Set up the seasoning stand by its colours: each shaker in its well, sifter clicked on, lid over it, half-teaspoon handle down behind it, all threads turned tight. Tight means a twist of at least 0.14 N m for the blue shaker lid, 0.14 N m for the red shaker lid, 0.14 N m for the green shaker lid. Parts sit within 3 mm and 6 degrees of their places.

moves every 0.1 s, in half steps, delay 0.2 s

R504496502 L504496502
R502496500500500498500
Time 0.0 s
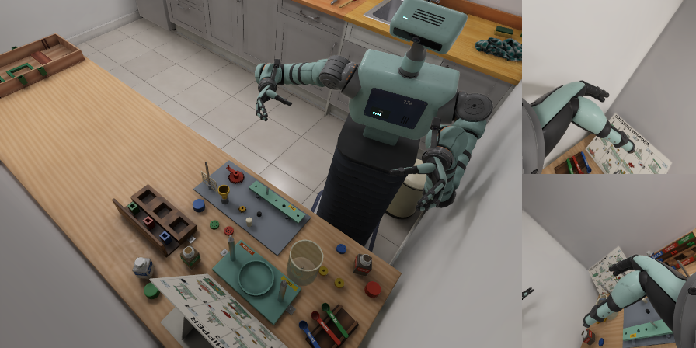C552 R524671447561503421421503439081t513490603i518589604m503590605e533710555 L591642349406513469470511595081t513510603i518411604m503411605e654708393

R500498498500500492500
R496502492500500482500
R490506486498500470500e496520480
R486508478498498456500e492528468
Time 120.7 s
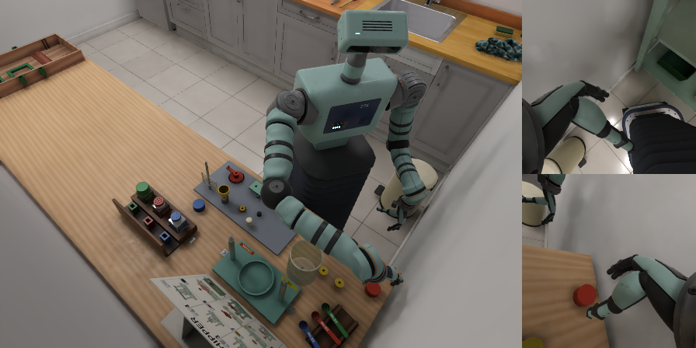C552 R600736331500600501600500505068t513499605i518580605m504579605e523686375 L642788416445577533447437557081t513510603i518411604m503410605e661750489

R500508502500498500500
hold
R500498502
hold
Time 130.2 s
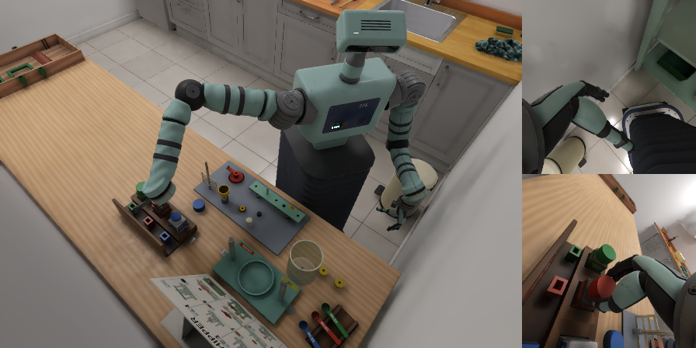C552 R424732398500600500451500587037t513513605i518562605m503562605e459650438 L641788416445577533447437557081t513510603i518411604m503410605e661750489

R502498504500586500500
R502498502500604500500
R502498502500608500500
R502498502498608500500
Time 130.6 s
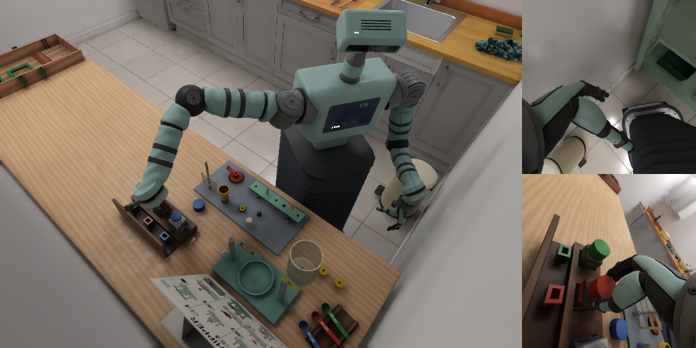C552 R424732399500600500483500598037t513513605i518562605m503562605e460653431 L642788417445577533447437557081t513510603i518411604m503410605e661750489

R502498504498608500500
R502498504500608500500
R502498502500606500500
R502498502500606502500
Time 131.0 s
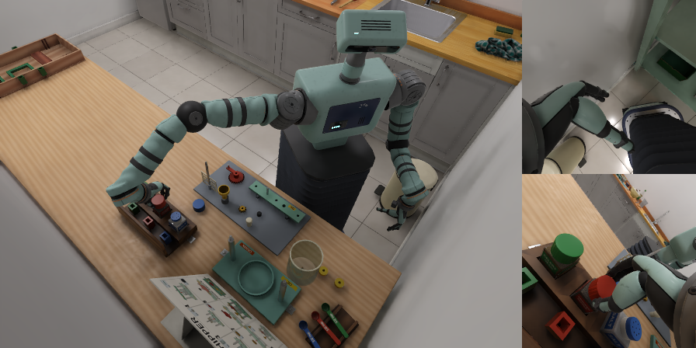C552 R424732399500600500561500579037t513513605i518562605m503562605e461659422 L642788416445577533447437557081t513510603i518411604m503410605e661750489

R502498504498608502500
R502498504498608500500
R502498504498608500500
R502498504498608500500
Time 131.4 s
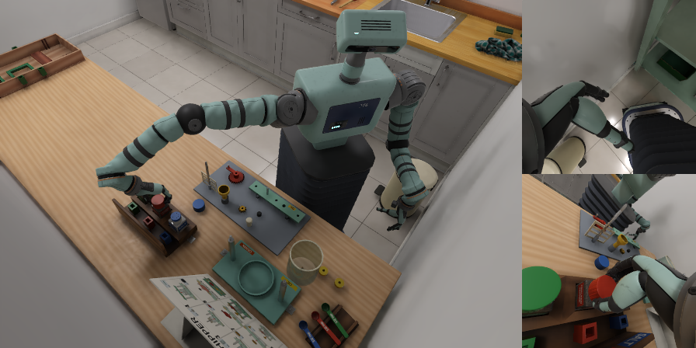C552 R424732398499600500599501510037t513513605i518562605m503562605e460660425 L642788416445577533447437557081t513510603i518411604m503410605e661750489

R502498504498610500500e503442572
R502498504500610500500
R504498504500600500500
R504496504500562500500
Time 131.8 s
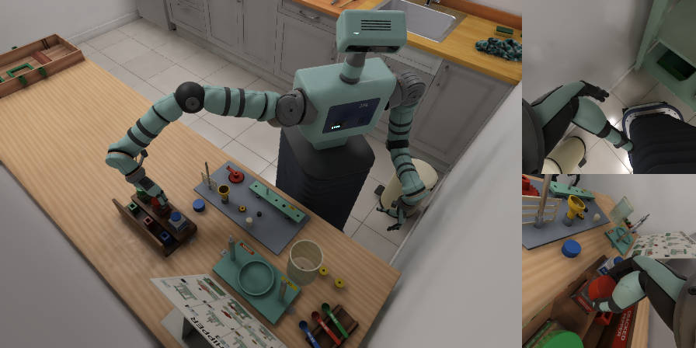C552 R424732398499600500575501434037t513513605i518562605m503562605e459649438 L642788416445577533447437557081t513510603i518411604m503410605e661750489

R504496504500522500500
R502498502
hold
hold
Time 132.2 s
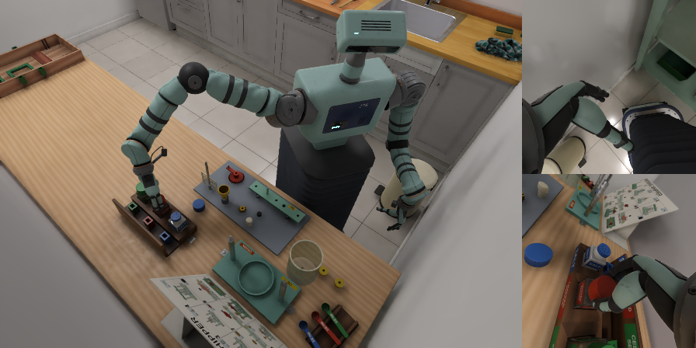C552 R424732398500600500535500406037t513513605i518562605m503562605e462642446 L642788417445577533447437557081t513510603i518411604m503410605e661750489

Rt501515498i499489498m501494499
R502498504500498502500t500505500i499496500m500498500
Rt500499500i500501500m500501500
R502498504500490500500t500499500i500501500m500501500
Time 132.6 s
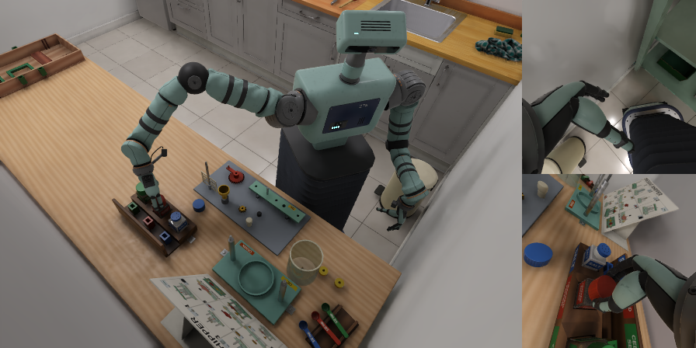C552 R424732398500600500535500406037t513513605i518562605m503562605e462642447 L641788416445577533447437557081t513510603i518411604m503410605e661750489

R502498504500452500500t500498500i500502500m500502500
R500498502500414500500t500498500i500502500m500502500
R500496500500398500500t500495500i500507500m500507500
R500496500500394500500t500496500
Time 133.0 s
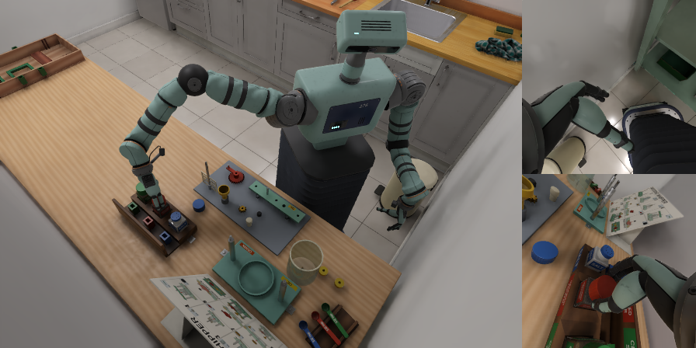C552 R425732399499600500550500414041t513511605i518564606m503564605e461644444 L642788417445577533447437557081t513510603i518411604m503410605e661750489

R502494500502394500500t500498500i500504500
R504496500502394500500
R504496502500394498500
R504496502500394498500
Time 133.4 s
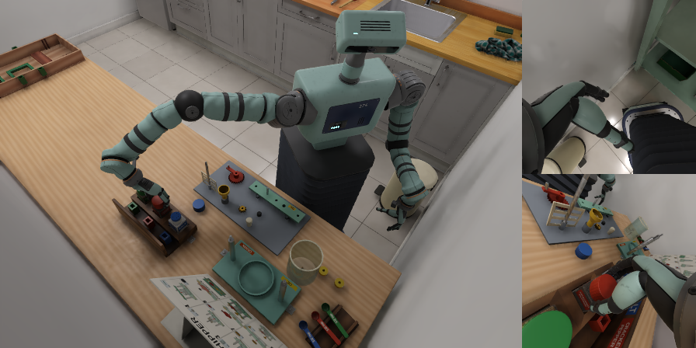C552 R424732398499600500597501475051t513507605i518570606m503570605e459656430 L641788416445577533447437557081t513510603i518411604m503410605e661750489

R504498502502394500500t499501500
R502498502502392500500
R502496502500392500500
R502496502500392500500
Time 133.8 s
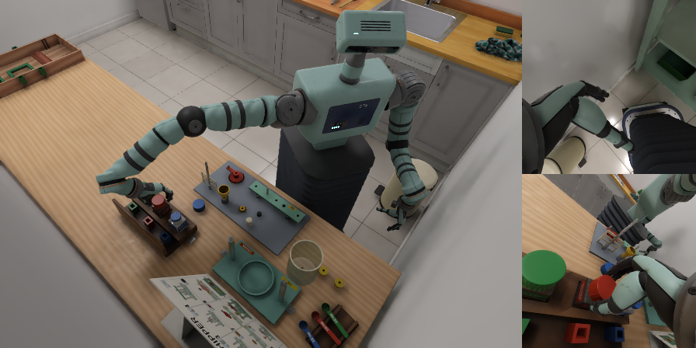C552 R424732398500600500585500552051t513507605i518570606m503571605e461662422 L641788416445577533447437557081t513510603i518411604m503410605e661750489

R502494502500392500500
R502496502500394500500
R502496502498394502500
R502496502498402500500
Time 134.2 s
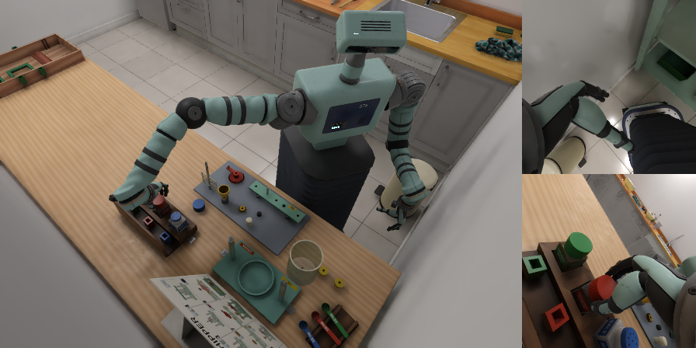C552 R424732398500600500519499598050t512508605i518570606m503571605e461655426 L642788416445577533447437557081t513510603i518411604m503410605e661750489

R502496502500440500500
R502496502500480500500
hold
hold
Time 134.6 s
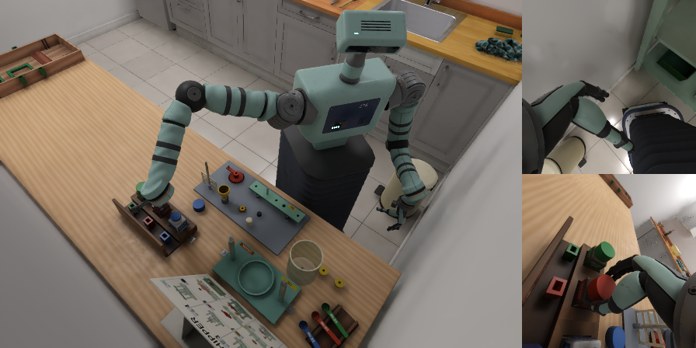C552 R425732398500600500455500589050t512508605i518570606m503571605e460649435 L642788417445577533447437557081t513510603i518411604m503410605e661750489

hold
Rt500501500i500498500m500497500
R502496502500502500500t500507500i500492500m500492500
R502496502500504500500t500511500i500489500m500489500
